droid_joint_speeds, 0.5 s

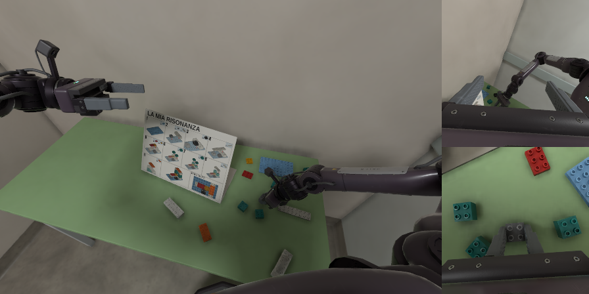R joints 55 70 -102 101 -22 -16 -102, 429 -300 21, 34 19 -92, 50 -87 0, 31. L joints 82 51 -73 85 -34 66 -98, 536 69 517, -21 -98 -7, -94 18 30, 110. Torso joints 782. Base. Head -16 48. Camera 131 -22 751, 64 -18 -75, -28 -96 0

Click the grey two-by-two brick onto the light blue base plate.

[0.03, 0.05, 0.03, 0.07, -0.06, -0.02, 0.04, 1.00, 0.00, 0.00, 0.00, 0.00, 0.00, 0.00, 0.00, 0.00, 0.000, 0.000, 0.000, 0.000, 0.00, 0.00]
